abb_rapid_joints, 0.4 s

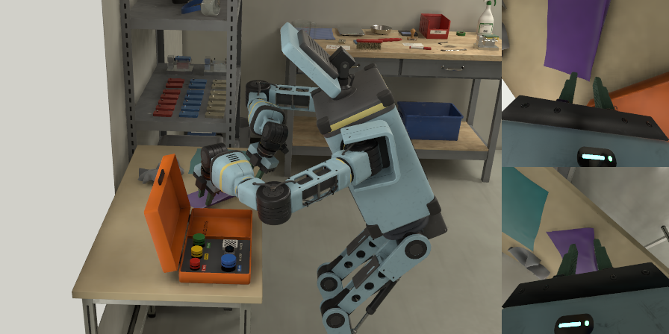R joints 119 15 -97 123 -110 100 59, 408 -44 51, 37 -16 -92, -67 63 -38, 31. L joints 102 39 -74 99 -99 74 -77, 560 119 49, 18 -36 -91, -66 64 -38, 31. Torso joints 392. Base. Camera 379 2057 1052, 1 -91 -41, -100 -3 3
T_ROB_R: MoveAbsJ [119.0,15.1,-96.8,122.7,-110.5,99.8,58.7], vmax, fine, tool0;
T_ROB_R: g_MoveTo 30.9;
T_ROB_L: MoveAbsJ [102.2,38.7,-74.3,99.4,-99.2,73.8,-77.4], vmax, fine, tool0;
T_ROB_L: g_MoveTo 30.6;
Set_torso [392.1];
Set_base [0.0,0.0,0.0];

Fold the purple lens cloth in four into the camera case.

T_ROB_R: MoveAbsJ [119.6,24.9,-93.4,125.2,-110.1,90.6,40.7], vmax, fine, tool0;
T_ROB_R: g_MoveTo 37.9;
T_ROB_L: MoveAbsJ [105.1,39.0,-74.7,102.5,-97.3,78.8,-62.5], vmax, fine, tool0;
T_ROB_L: g_MoveTo 37.6;
Set_torso [393.2];
Set_base [0.1,0.2,0.0];
